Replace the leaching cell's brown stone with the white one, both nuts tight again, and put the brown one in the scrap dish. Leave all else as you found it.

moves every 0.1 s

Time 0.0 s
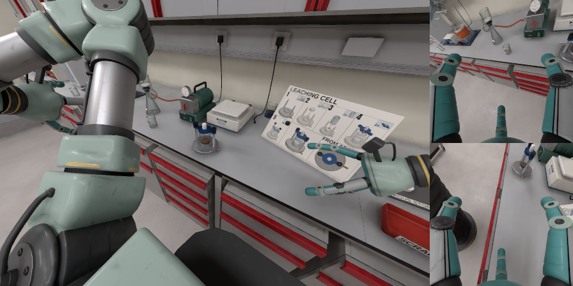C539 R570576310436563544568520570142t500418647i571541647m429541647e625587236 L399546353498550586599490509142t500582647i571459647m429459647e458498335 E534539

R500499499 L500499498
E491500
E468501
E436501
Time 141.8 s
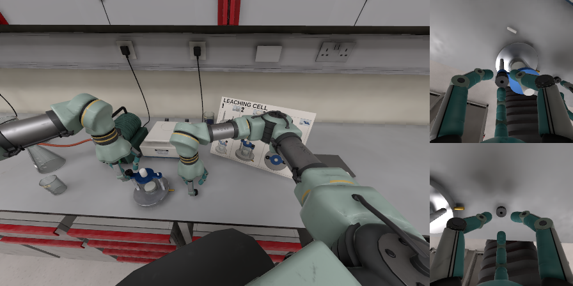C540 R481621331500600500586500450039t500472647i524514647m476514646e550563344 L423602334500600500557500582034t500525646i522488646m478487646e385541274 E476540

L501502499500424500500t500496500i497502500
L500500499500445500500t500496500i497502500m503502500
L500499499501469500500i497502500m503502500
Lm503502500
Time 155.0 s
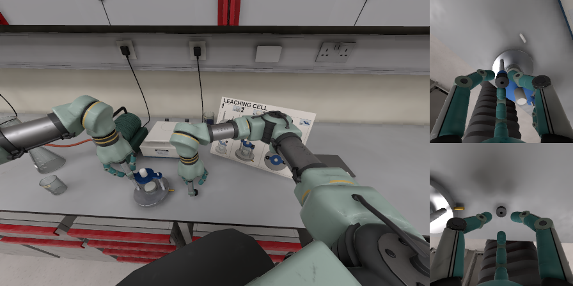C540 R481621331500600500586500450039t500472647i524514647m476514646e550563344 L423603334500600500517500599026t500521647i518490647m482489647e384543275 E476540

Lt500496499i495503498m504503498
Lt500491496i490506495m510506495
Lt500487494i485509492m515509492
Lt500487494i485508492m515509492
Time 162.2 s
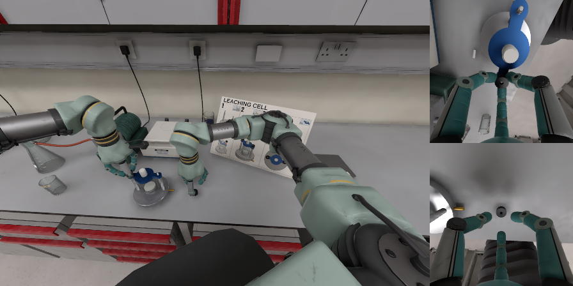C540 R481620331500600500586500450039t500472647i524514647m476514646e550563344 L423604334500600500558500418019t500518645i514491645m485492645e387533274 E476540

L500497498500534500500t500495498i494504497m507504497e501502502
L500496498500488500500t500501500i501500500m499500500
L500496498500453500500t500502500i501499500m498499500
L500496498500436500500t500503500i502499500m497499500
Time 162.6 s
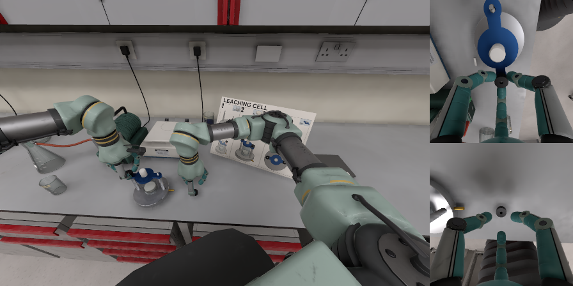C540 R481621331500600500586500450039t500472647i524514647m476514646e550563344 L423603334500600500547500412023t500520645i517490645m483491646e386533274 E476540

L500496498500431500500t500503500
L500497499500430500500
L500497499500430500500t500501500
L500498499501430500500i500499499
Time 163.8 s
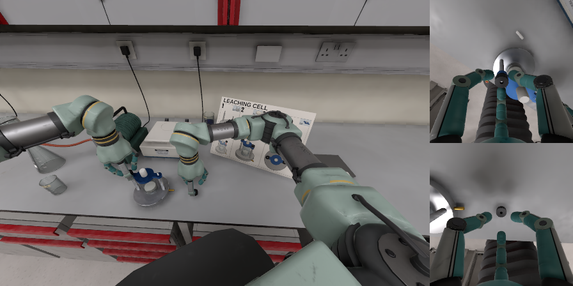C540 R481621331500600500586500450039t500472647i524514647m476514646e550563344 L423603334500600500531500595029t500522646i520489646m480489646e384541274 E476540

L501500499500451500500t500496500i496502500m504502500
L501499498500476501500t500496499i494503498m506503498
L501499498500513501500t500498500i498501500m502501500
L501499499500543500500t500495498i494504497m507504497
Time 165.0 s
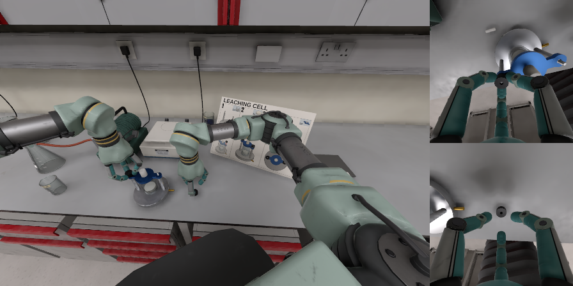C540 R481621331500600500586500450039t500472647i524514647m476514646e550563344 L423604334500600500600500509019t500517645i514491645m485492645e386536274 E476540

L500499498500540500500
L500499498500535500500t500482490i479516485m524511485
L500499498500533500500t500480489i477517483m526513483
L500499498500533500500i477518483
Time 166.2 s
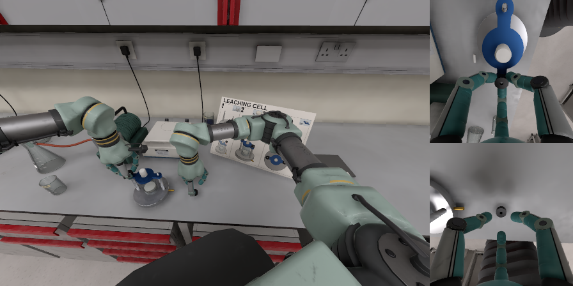C540 R481621331500600500586500450039t500472647i524514647m476514646e550563344 L423604334500600500550500413018t500517645i514490645m484493645e386533274 E476540

L500499498500514500500
L500499498500512500500
L500499498500511500500
L500499498500500500500i479520483m528510483
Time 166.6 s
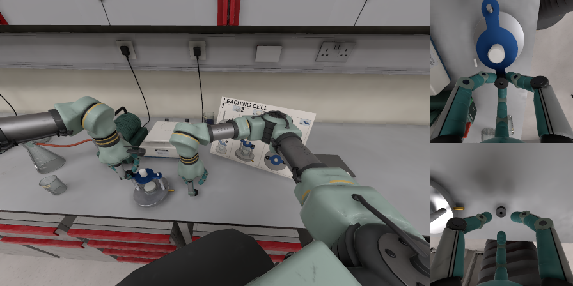C540 R481621331500600500586500450039t500472647i524514647m476514646e550563344 L423604334500600500536500407018t500517645i513490645m484493645e387532274 E476540

hold
Li479522482m529509482
hold
hold
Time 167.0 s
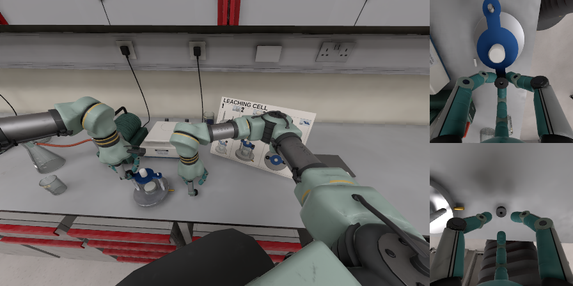C540 R481621331500600500586500450039t500472647i524514647m476514646e550563344 L423604334500600500539500408018t500517645i514490645m485493645e387532274 E476540

Rt500501500i499500500 Li478519483m527510483
R500503499t500503499i497498499m503498499 L500498498t500490496i489510494m514504494
R500509499t500507498i491495497m509495497 Lt500501500i500500501m500500501
R500517499t500501500i500499500m501500500 Lt500502500i501500500m499499500
R500523499t500498501i502501501 L500496499t500503499i502499499m498499499
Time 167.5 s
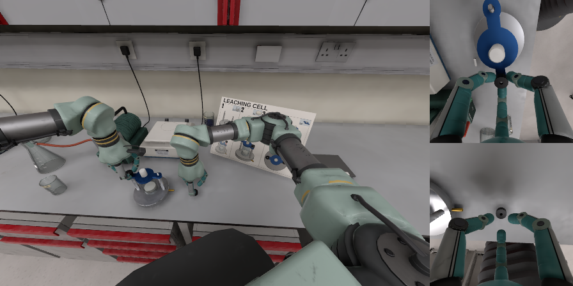C540 R481623331500600500586500450028t500477645i519511645m481511645e550565344 L423604334500600500539500408022t500519646i515488646m483492646e387532274 E476540

R500524499 L501486499t500502500i502500499m498499499
R500522499 L501474499
R501515499 L501464499m499499500
R501510499t500504500i496498500m503498500 L500462498501499500500t500504500i504498500m496497500
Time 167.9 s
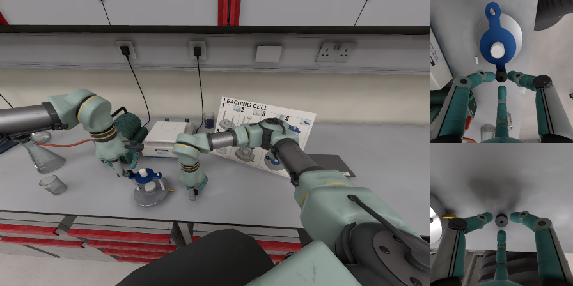C540 R481631331500600500586500450036t500474647i523513647m478513646e550570343 L423598334500600500539500408026t500521646i517488645m481491645e387528273 E476540

R501505499t500505500 L494472498502493501500t500513501i513494501m488492501
R500503499t500505500i496498500m503498500 L485483498505484502500t500522501i520490501m481488501
R500501499t500505500i496498500m504498500 L471492498511470502500t500527501i524487501m477486501
Rt500504500i496498500m503498500 L458495498516457502500t500525500i523488500m478486500
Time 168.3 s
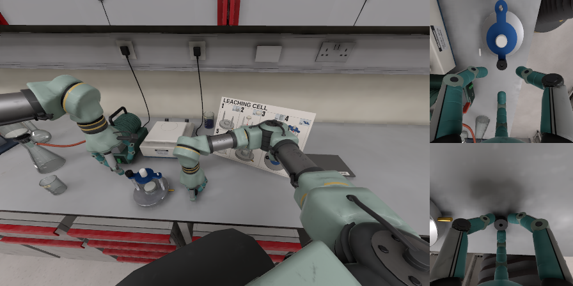C540 R481633331500600500586500450027t500479647i518511647m481511646e550571343 L419591334498600505552505415066t500542647i534480647m465480647e385525270 E476540

Rm504498500 L448494497521446501500
R500497498t500504498i495497498m504497498 L443492496525441500500
R500492499t500508496i490494494m510494495 L442490495528439497500m497498500
R500485499500499500500t500513494i484491491m515491492 L443488495531440494500i501499500
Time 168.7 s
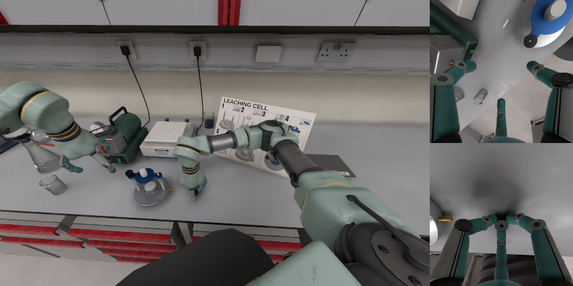C540 R481632331500600500586500450021t500482646i516509646m484510646e550571343 L401589334488596526591521464099t500558647i550472646m450471646e375527257 E476540

R500472499500496500500 L443486493533441491500
R498461499500489500500m514492492 L444484492535442490500
R495452500500475500500 L444481490538444488500
R492448500500460500500i486491492 L445480489540447486500
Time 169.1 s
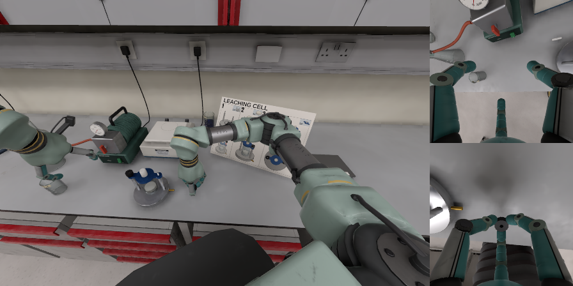C540 R480622331500600500591500459019t500483646i515509646m484509646e549563345 L382584333473583548594510534100t500558647i550471647m450471647e365534242 E476540

R489447500500447500500 L447478487542450485500
R486447500500439500500 L451477487541455485500
R482450500500434500500e482454497 L461480488535465488500
R478455500500432500500 L472484491527475491500
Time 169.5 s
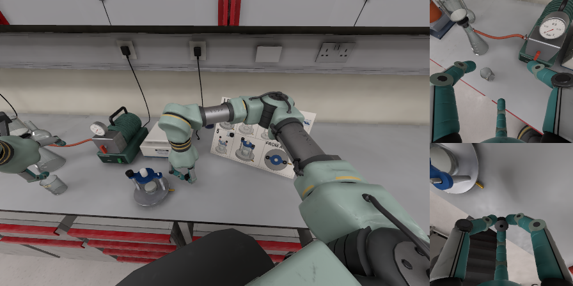C540 R476605332500600500598500521019t500483646i515509646m484509645e545546345 L365577330456564563563472572100t500558647i550471647m450471647e360542229 E476540

R471465501500431500500 L484490494516485495500
R463474503500431500500
R456482503500431500500
R452487503500432500500
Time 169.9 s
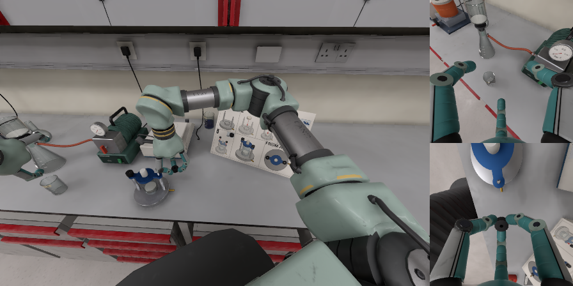C540 R465596333500600500556500583019t500483646i515509646m484509645e534535342 L360575329451557566552459575100t500558647i550471647m450471647e359544226 E476540

R455492503500438501500
R462498502500447501500
R475503501500463501500
R486506500501478501500
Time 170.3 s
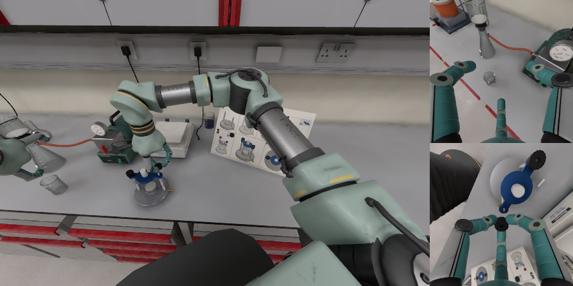C540 R451595334500600500497500600019t500483646i515509646m484509645e522532338 L361575329451557566552459575100t500558647i550471647m450471647e360544227 E476540

hold
hold
hold
R501499499
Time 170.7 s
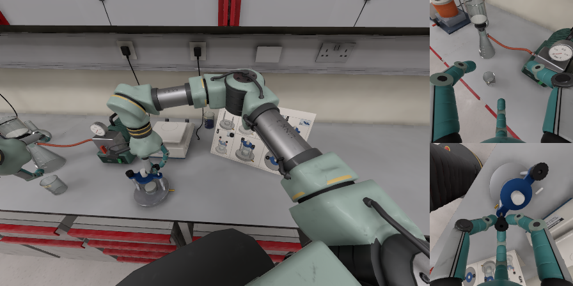C540 R449596334500600500489500599019t500483646i515509646m484509645e520532338 L361575329451557566552459575100t500558647i550471647m450471647e360544227 E476540

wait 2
R502500500
R502501499
R502503499
R501504499500499500500
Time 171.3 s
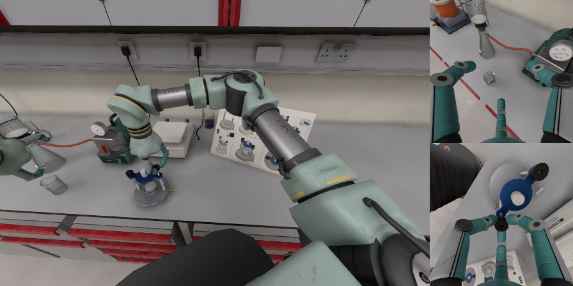C540 R449597334500600500489500599019t500483646i515509646m484509645e520533338 L361575329451557566552459575100t500558647i550471647m450471647e360544227 E476540

R501504499
R501504499
R501505499
R501505499
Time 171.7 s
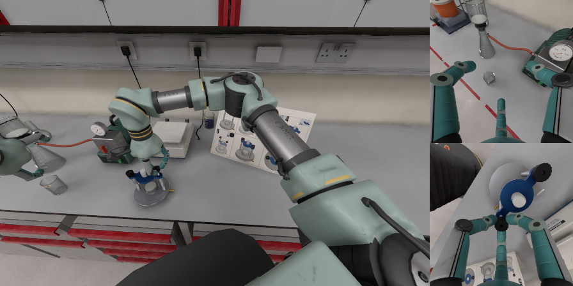C540 R449599334500600500488500599019t500483646i515509646m484509645e520534338 L361575329451557566552459575100t500558647i550471647m450471647e360544227 E476540

R501505499
R501505499
R502505499
R502505499
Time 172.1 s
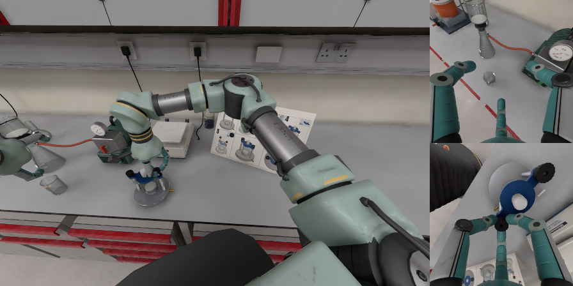C540 R449601334500600500488500599019t500483646i515509646m484509645e520535338 L361575329451557566552459575100t500558647i550471647m450471647e360544227 E476540

R502505499
R502505499
R501504499
hold
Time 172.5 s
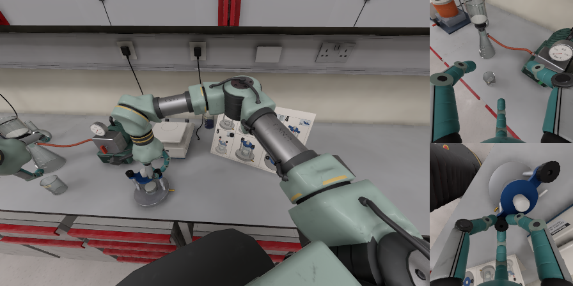C540 R449603334500600500488500599019t500483646i515509646m484509645e520536339 L361575329451557566552459575100t500558647i550471647m450471647e360544227 E476540

hold
hold
R501499499500523500500e498509501
R501499499500545500500
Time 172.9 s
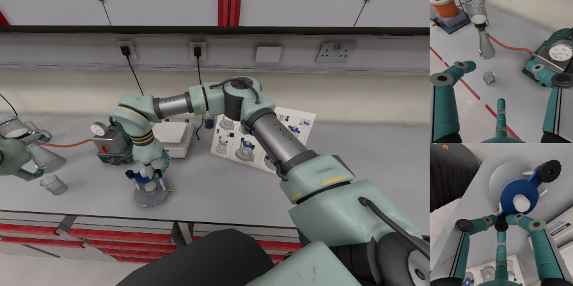C540 R449603334500600500492500600019t500483646i515509646m484510645e519537339 L361575329451557566552459575100t500558647i550471647m450471647e360544226 E476540

R501499499500564500500i486493493
R501499500500571501500
R501498500500573501500
R501498499500573501500
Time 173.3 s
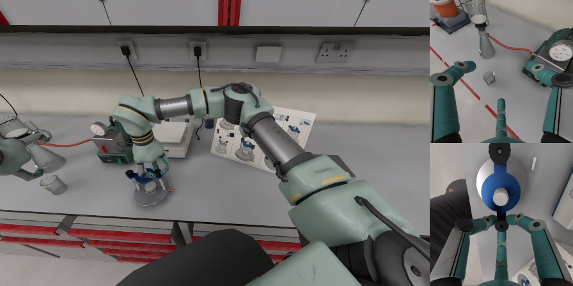C540 R449603334500600500561500579019t500483646i515509646m484510645e520540339 L361575329451557566552459575100t500558647i550471647m450471647e360544226 E476540

R501499499500573500500e497516501
R501499499500573500500
R502499499500573500500
R502498499500573500500
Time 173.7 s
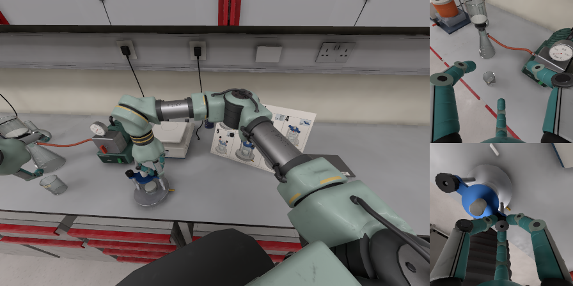C540 R449603334500600500599500510019t500484646i515509646m484510645e520545340 L361575329451557566552459575100t500558647i550471647m450471647e360544226 E476540

R502498499500573500500i485492492m513490493e497518500
R502498499500573500500
R502499499500573500500 L502498499
R501498499500573500500
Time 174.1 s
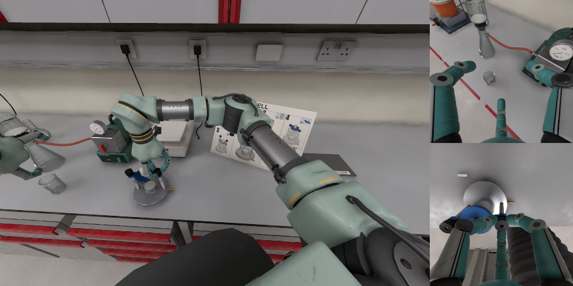C540 R449601334500600500576500435019t500483646i516509646m484510645e520549340 L361574329451557565552459575100t500558647i550471647m450471647e360544226 E476540

R501498499500573501500
R501498499500565501500t500508496i488494494m510493495
R501497499500526500500t500503499i496498499m503498499
R501496499500480500500t500499500i500501500m499500500e498497500
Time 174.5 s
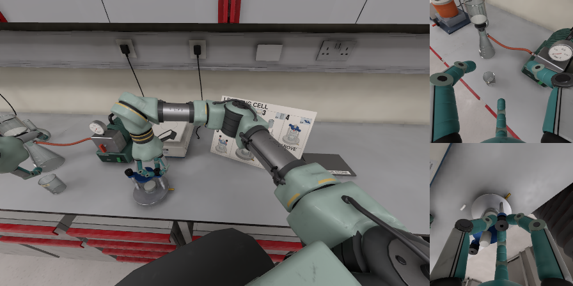C540 R449601334500600500517500401020t500483646i516509646m484510646e519553340 L361573329451557566552459575100t500558647i550471647m450471647e360543226 E476540

R501495499500444500500t500498500i502501500m498501500
R501495499500427500500t500497499i503501499m497502499
R502497499500422500500t500497499i503501499m496503499
R502498500500420500500t500494500i504502499m496503500
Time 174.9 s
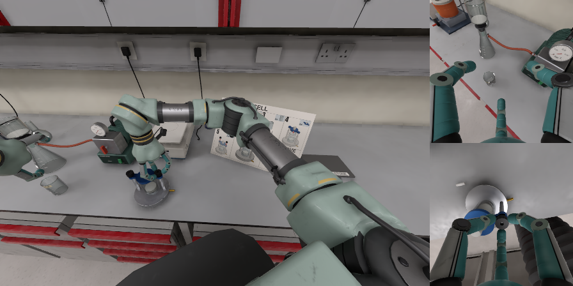C540 R449603334500600500575500434027t500479646i519511646m481511645e519550340 L361576329451557566552459575100t500558647i550471647m450471647e360545227 E476540

R502498500500420500500i503502500m497502501e501485499
R502498500500420500500
R502499499500420500500i501501501m499500501
R501500499500420500500
